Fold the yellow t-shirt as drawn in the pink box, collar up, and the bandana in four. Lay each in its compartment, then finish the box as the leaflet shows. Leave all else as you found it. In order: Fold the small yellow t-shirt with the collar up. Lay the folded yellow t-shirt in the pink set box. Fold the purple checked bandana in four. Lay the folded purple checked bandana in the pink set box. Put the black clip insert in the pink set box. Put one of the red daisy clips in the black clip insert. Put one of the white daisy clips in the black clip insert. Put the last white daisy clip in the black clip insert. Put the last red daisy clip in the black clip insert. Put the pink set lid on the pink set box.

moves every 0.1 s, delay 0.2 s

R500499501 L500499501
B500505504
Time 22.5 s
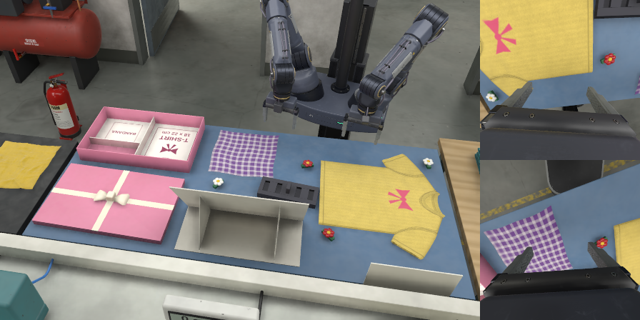C543 R548768593500600500592500461110e541666658 L621762563500600500408500539110e673665608

B501517515
B501533530
B501546543
B501555551
B501558554
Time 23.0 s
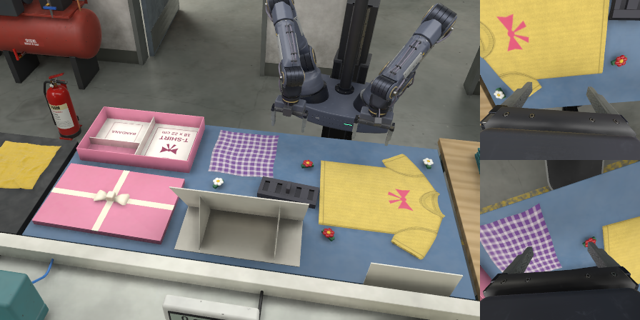C543 R560768585500600500594500467110e548666652 L634761559500600500406500534110e681665607

B501552548
R498500502 L498499502 B501543540
B501528527
hold
hold
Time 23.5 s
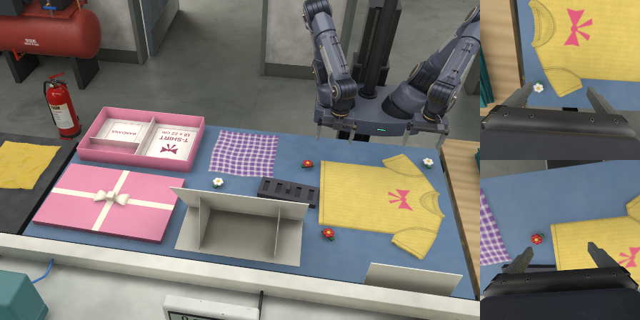C543 R601767566500600500598500483110e577666630 L678762553500600500402500517110e716665608

hold
hold
hold
hold
hold
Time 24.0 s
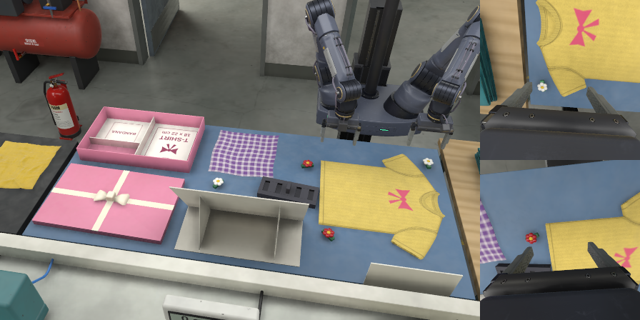C543 R602768565500600500599500484110e581666628 L680761553500600500401500516110e720665609

hold
R499501500500497500497 L500502500500503500497
R499503499500493500492 L501504499500507500492
R498506498500488500500 L502507497500512500500
R497507498500484500490 L502509496500516500486
R496508497500482500500 L502511496500518500500
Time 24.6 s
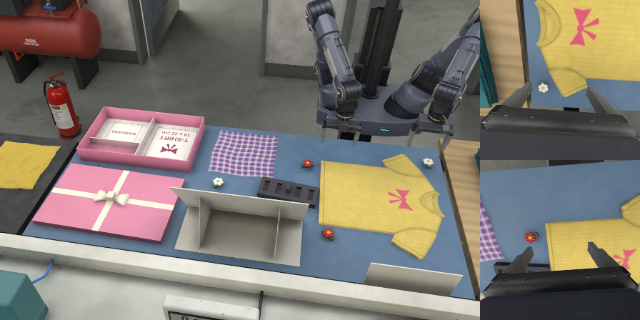C543 R602768565500600500599500488106e581666627 L680762553500600500402500520110e720665608

R495509497499482500494 L502512496500519500494
R496510497499481500500 L503512496500519500500
R496509497500481500494 L503512495499519500494
R496509497500481500500 L502511495499519500500
R496509497500482500494 L502511496500518500494
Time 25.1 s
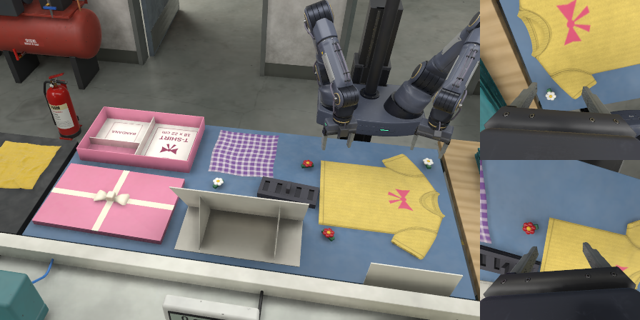C543 R600773563500600500598500518090e579668624 L681768550500600501413500549090e720667603

R496509497500482500500 L502512496500519500500
R496509496500482500494 L503512495500518500494
R496509497500481500500 L503512495500519500500
R495509497500481500494 L503511495500519500494
R496509497499481500500 L502511495500519500500
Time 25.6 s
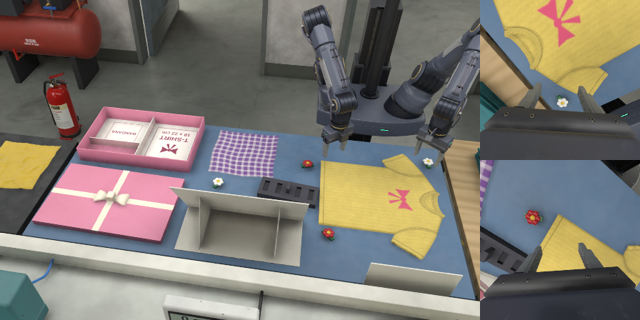C543 R598778561500600500587500549072e577671619 L683774547500600500434500575072e721670598

R496509497499481500494 L502511496500518501494
R496509497500481500500 L502512495499519501500
R496509497500482500494 L503512496499519500494
R496509497500482500500 L502512496500518500500
R495509497500482500494 L503511495500518500494
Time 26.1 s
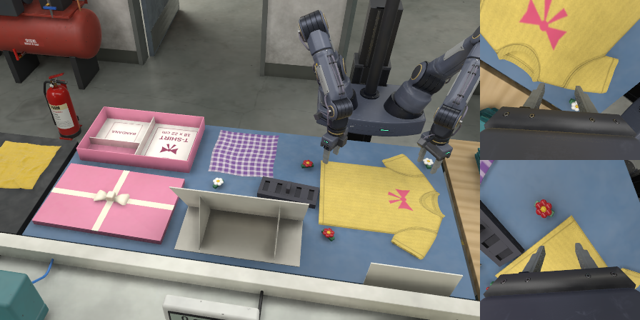C543 R596783559500600500565500576060e574675616 L684781544500600500463500593060e722673593

R496509497500482500500 L503511495500518500500
R496509497499481500495 L503511495500519500495
R496508497499482500500 L502511496500518500500
R496508498500483500497 L502510496499517500497
R497506498500487500500 L502508497499513500500
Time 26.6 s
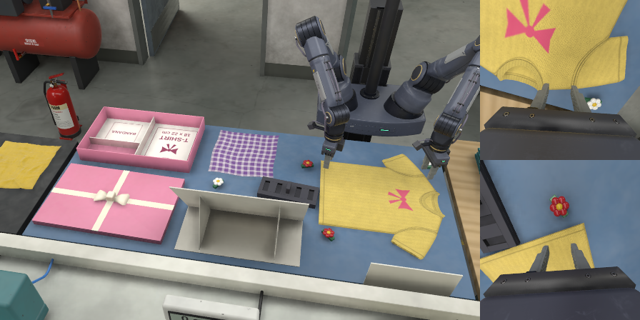C543 R594788557500600500537500593043e571678612 L685787542500600501495499600043e723677588

R498504498500490500500 L501506498500510500500
R499502499 L501503500500505500500
R500501501500498500500
hold
hold
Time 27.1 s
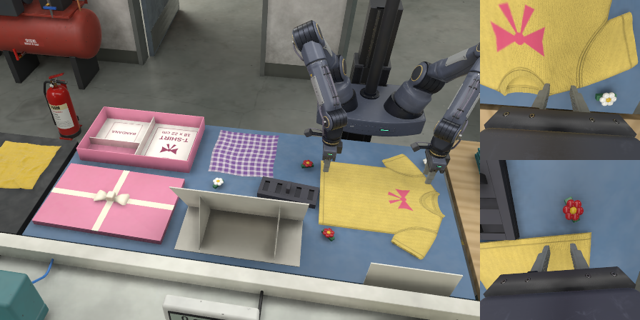C543 R592791556500600500517500599040e568681610 L686791540500600500516500599040e724680585

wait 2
L500499501
R501498501
L500498501
hold
R500500501
hold
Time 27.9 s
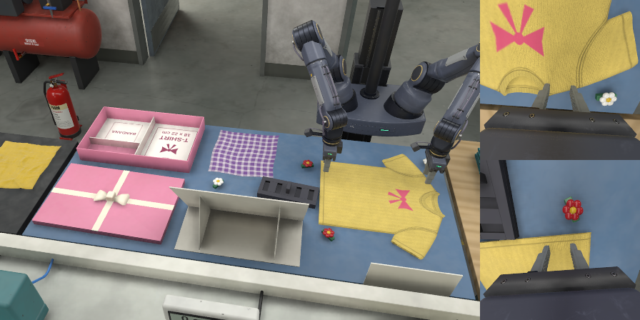C543 R592791556500600500517500599040e569681610 L686791540500600500516500599040e724680585

R500503501 L501503501
R501507501 L502508501
R502512500 L503512501
R502513500 L503513500
R502513500499500501500 L503513500
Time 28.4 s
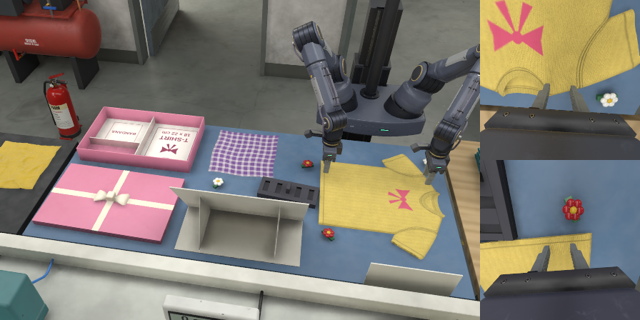C543 R593793556500600500517500599040e569682610 L686793540500600500516500599040e724681584

R503513500 L503513500
R502510501 L502510500
R501505501
L500501501499501500500
hold
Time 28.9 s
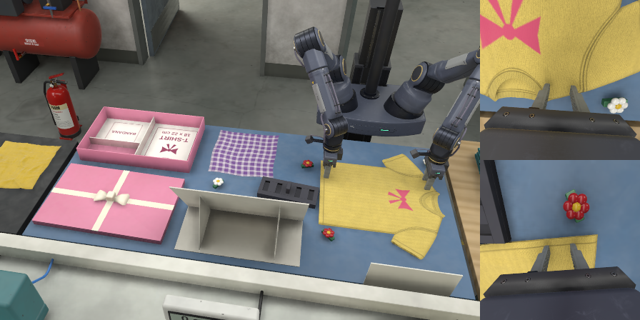C543 R594799556499600500517500599040e570684605 L687799540500600500516500599040e724684581

hold
R500500501
R500501501 L500501501
R500502501 L500502501
R500502501 L500503501
R500502501 L500503501
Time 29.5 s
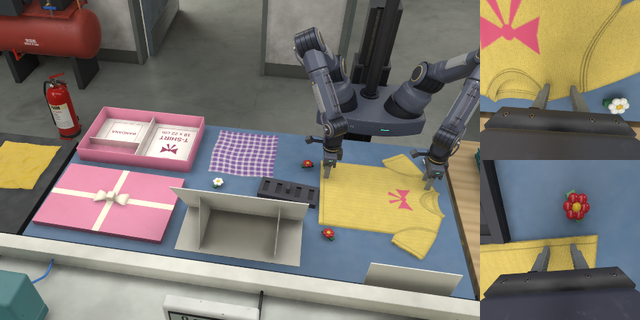C543 R594800556499600500517500599040e570685605 L687800540500600500517500598040e724684581

R500503501 L500503500
R500503501
L500503501
R500503501500500500493 L500502501500500500493
R500502501
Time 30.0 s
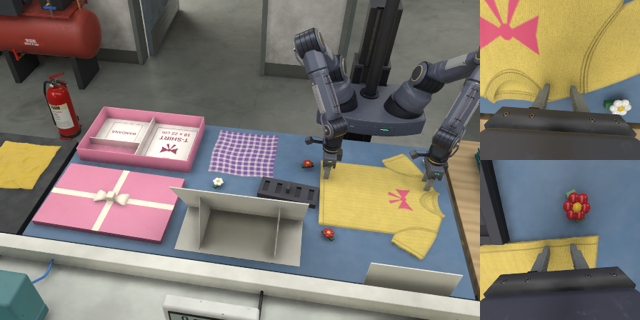C543 R594801556499600499517501599040e570685604 L687801540500600500517500598040e723685580

hold
L501502501
hold
hold
R500502501500500500497 L501502501500500500497
R500502501500500500497
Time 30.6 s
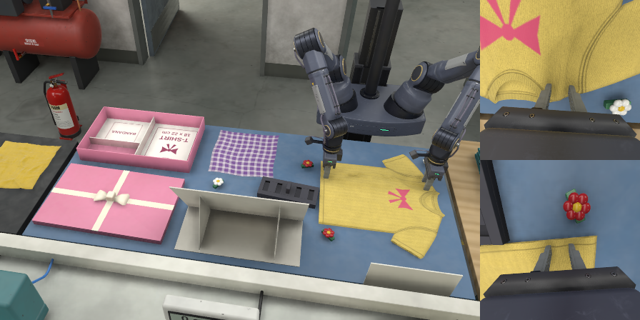C543 R594801556500600500517501599034e570685604 L687801540500600500517500598033e723685580

hold
hold
R500502501500500500493 L500501501500499499494
L500502501
L500502501500500500500
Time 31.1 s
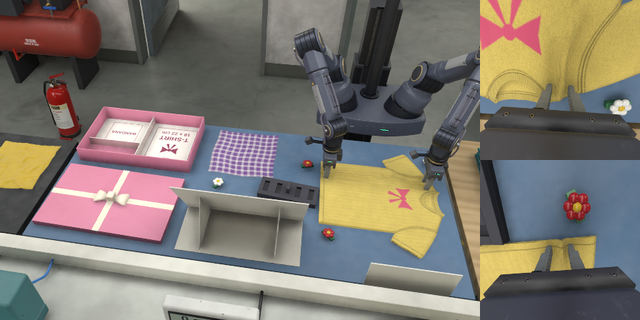C543 R594801556500600500517500599025e570685604 L687801540500600500517500598025e723685580

hold
R500501501500500500497 L501502501500500500496
R500502501
hold
hold
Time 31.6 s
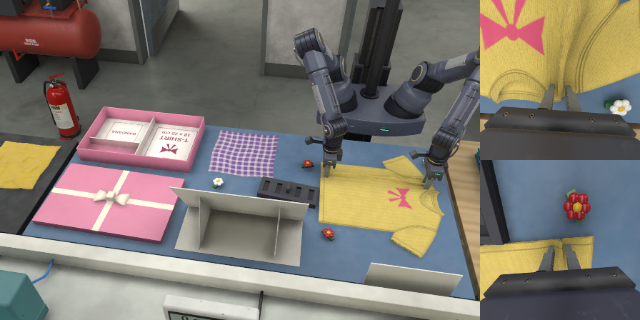C543 R594801555500600500517500599022e570685604 L687801540500600500517500599021e723685580

R500502501500500500495 L501502502500500500495
hold
hold
hold
R500502501500500500495 L500502501501500500495
hold
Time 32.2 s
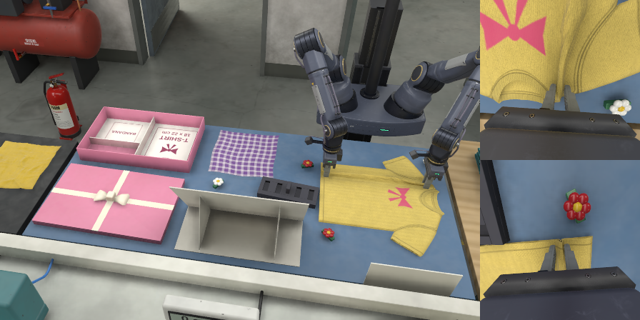C543 R594801555500600500517500599017e570685604 L687801540500600499517501599016e723685580

hold
hold
R500502501500500500496 L501502501500500500497
hold
hold
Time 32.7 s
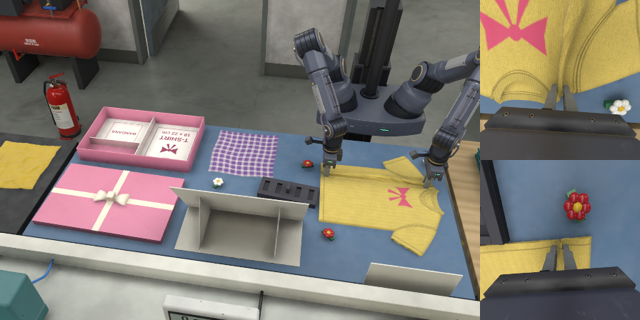C543 R594801555500600499517501599008e570685604 L687801540500600500517500599008e723685580

hold
R500502501500500500497 L501502502500500499497
hold
R500502501500500500503 L501502501500500500503
hold
R500502501500500500495 L501502501500500500495
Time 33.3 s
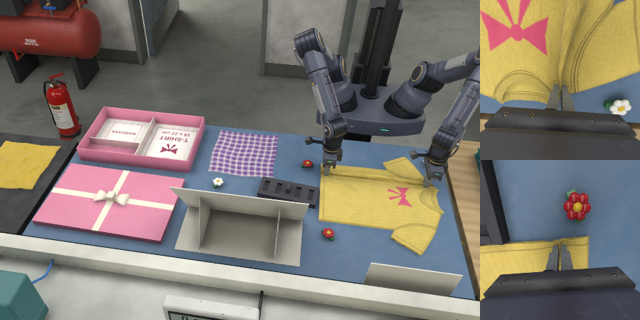C543 R594801555500600500517501599004e570685604 L687801540500600500517500599004e723685580

hold
hold
hold
hold
R500503501
hold
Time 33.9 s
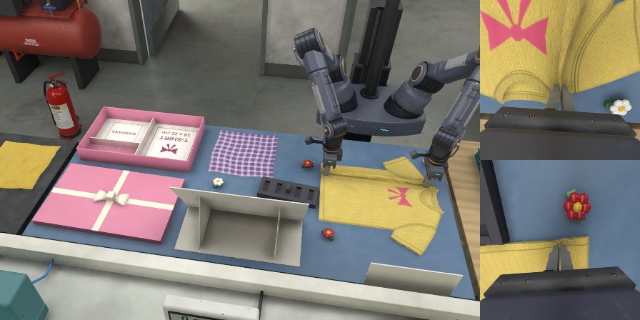C543 R594801555500600500517501599004e570685604 L687801540500600500517500599005e723685580

R500502501
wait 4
R500498500 L501498500
R500493498 L501493498
R500486495 L502486496
R500481494501500500500 L502481494
R500478493 L501479493
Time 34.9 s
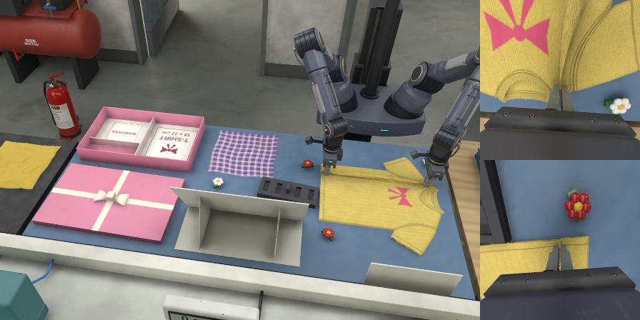C543 R594799555500600500517500599004e570685605 L688799539500600500517500599003e724684580

R500478491 L500478491500499500500
R499478490 L500478490
R498478489 L499478489
R498478489 L499478489
R499480489 L499479489
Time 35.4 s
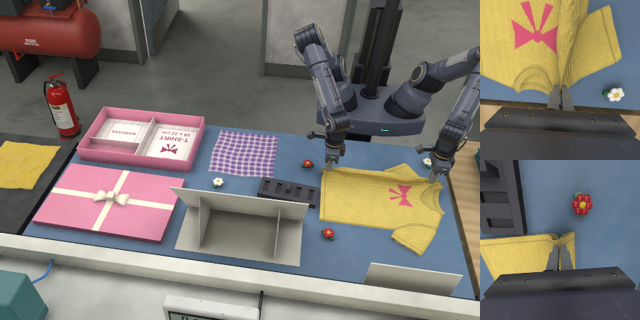C543 R593788550500600501517499599004e570682607 L688788534500600500516500599003e725681584

R498480488 L499479488
R498480487 L499480487
R498480487 L499480487
R498480486 L499480486
R498480486 L499480486
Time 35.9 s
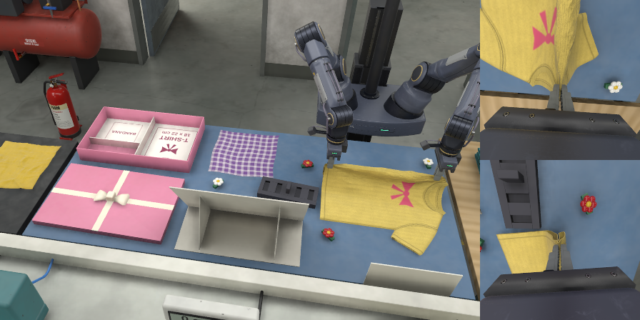C543 R593778543500600501517499599004e570681608 L687778528500600500516500599003e725680585

R497480485 L498480485
R497481485 L498480485
R497482484 L498481484
R497481483 L498482483
R497482483 L497482483
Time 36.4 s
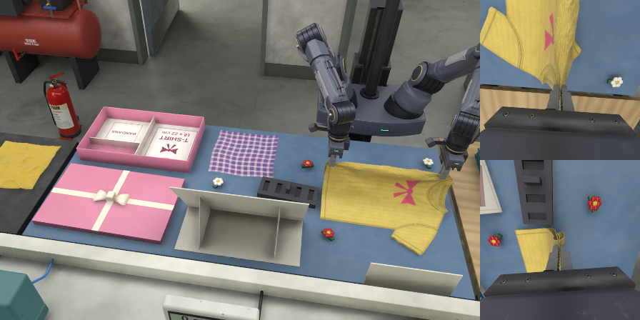C543 R591768536500600501517499599004e572682607 L686768520500600500516500599003e723681584

R497483483 L497483483500500499500
R497484484 L498484484
R498487487 L499488487
R498491491 L499491491500500500500
R499495496 L499495495
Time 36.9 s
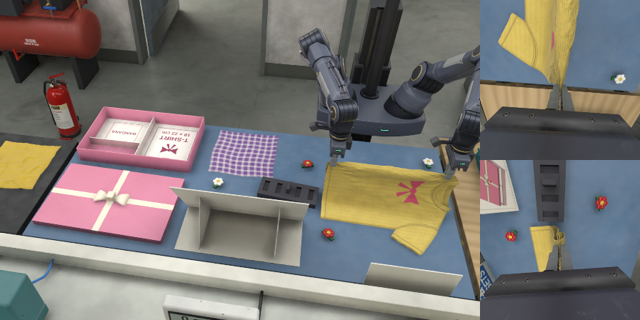C543 R590760526500600501517499599004e574685602 L685760511501600500516500599003e719684580

hold
R500499501 L500499501
hold
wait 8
R500502504499500500500 L501501504499500500500
R501504507498500500500 L501504507498500500500
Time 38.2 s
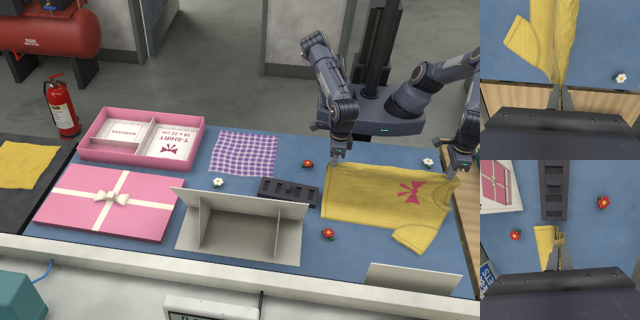C543 R590758524500600501517499599004e575686600 L684758509500600500516500599003e718685578

R502507511496500501500 L502507511497500501500
R502510514496500501500 L503510513496500501500
R502511516496500501500 L503511515495500501500
R502512516495500501500 L503512516495500501500
R503512516495500501500 L503512516495500501500
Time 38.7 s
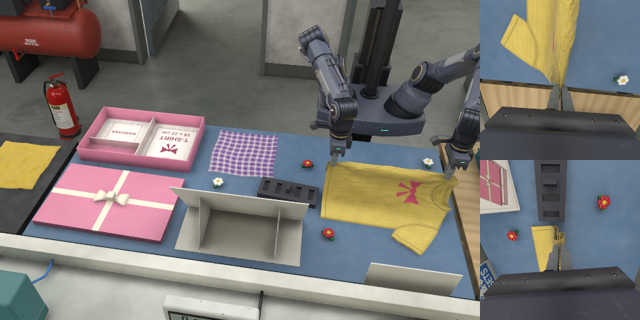C543 R590762529499600496517504599004e574683605 L685762513499600496517504599003e721682582

R503513516495500500500 L503512516496500501500
R502513516495500500500 L503512516495500501500
R502512516495500501500 L503513516495500501500
R502512516495500501500 L503512515495500501500
R503513516495500501500 L503513515495500500500
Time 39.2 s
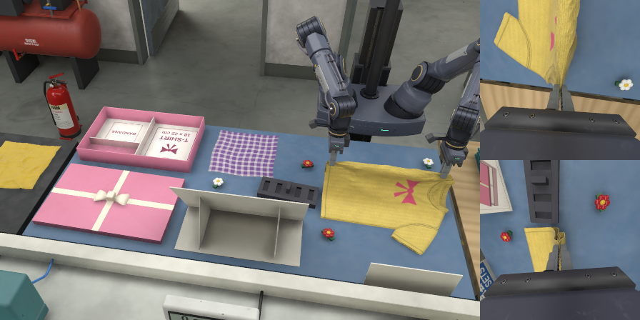C543 R592769537498599487517513598004e572678612 L687768521498599487516513598003e725677588

R502513516495500501500 L503513515495500500500
R502512515495500501500 L502513516495500501500
R503513515495500501500 L502512516495500501500
R503513515495500501500 L503513515495500501500
R502513516495500501500 L503513515495500501500
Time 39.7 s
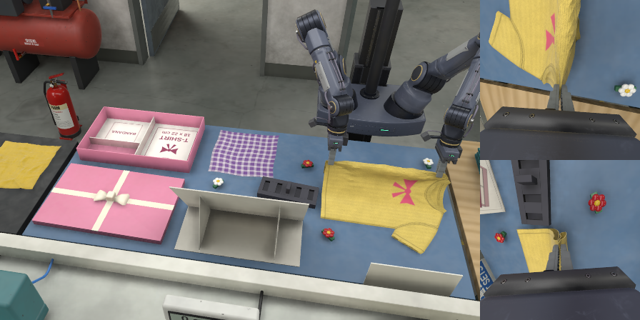C543 R593776544496598478516522596004e572674617 L688776528496598478516522596003e727674594

R502513516494500501500 L503514516495500501500
R502513516494500501500 L503513515494500500500
R502513515495500501500 L503513515494500500500
R503514515495500501500 L503513515495500501500
R502514515495500501500 L503513515495500501500
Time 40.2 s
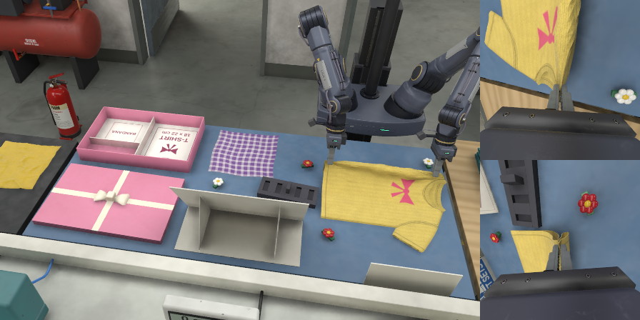C543 R594783552495595469516531594004e574672621 L689783535495595469516531594003e726672597

R502514515495500501500 L503514515494500501500
R502513515495500501500e514497495 L502513514494500501500
R502512513495500501500e514498494 L502512513495500501500e479497499
R502510512496500501500 L503511512496500500500e487500497
R502510512496501501500 L503511513497500500500e501504493
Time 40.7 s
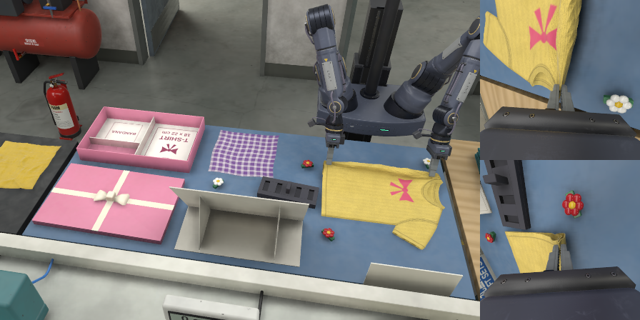C543 R595790559494592461515539591004e580670620 L690790542493592461515540590003e719669599

R502511513495501501500 L502511513496500500500
R502512512495500501500 L502511511495500501500
R502510509496500501500 L501509509495500501500
R501506506497500500500 L501506506496500501500
R501502503498500500500
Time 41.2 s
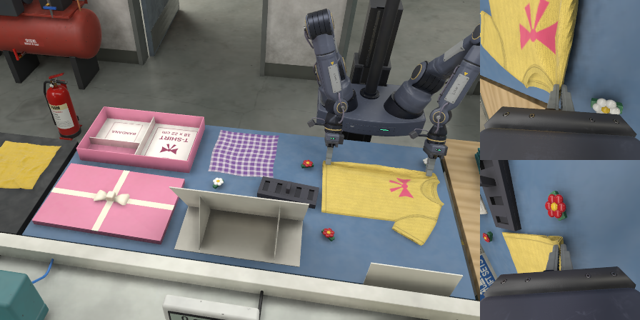C543 R596796565492589454515546587004e579672616 L691796548492589455515546587003e722672595

R500500502
hold
hold
hold
R499499501500500500510 L500499501500499500510
R499499501500500500507 L500499501500499500507
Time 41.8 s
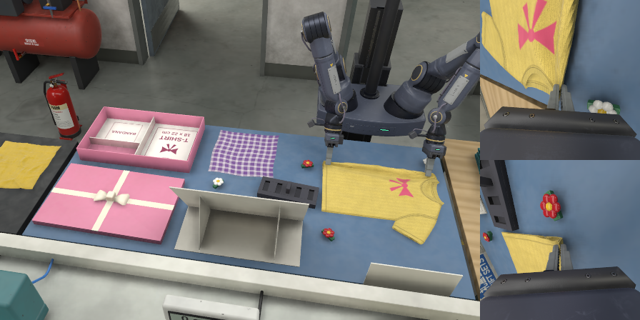C543 R597797566492588453515548587004e576674614 L691797549492588453515548586003e725674593

hold
R500500501499500500512 L501499501500500500512
hold
R500499501500500500509 L500499502500500500509
hold
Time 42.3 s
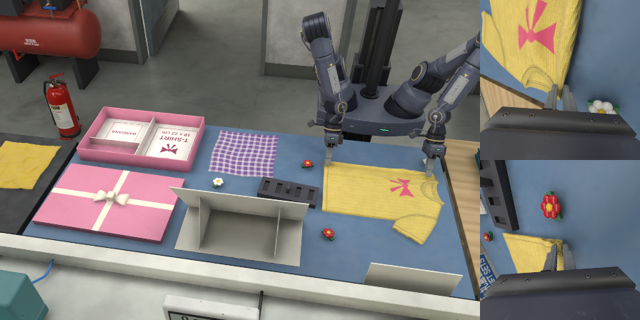C543 R596797566492588452515548586011e576674614 L692797550492588453514548587010e725674593

R500498501500500500506 L500499502
R501497504 L500497504
R501495506 L501495506
R502491510 L502491510
R502487512500500500503 L502487512500500500504
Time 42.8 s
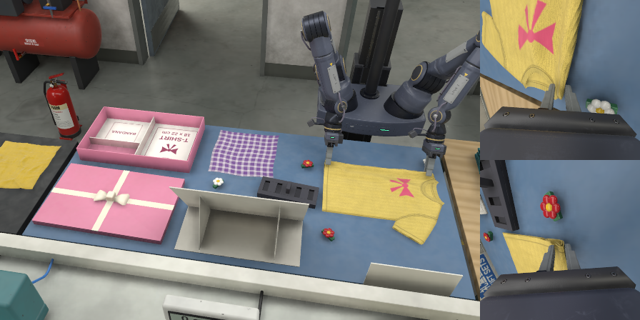C543 R597796567492588453515548586021e576674615 L692796551492588453514548587019e725674593

R502484511501500500500 L502484510501500500500
R500484506502500500504 L501484506502500499508
R500487503504500500500 L501487503504500499500
R500490501505500499500 L500490501505500499500e482489516
R500491499506500499500 L500491499506500499500e485491513
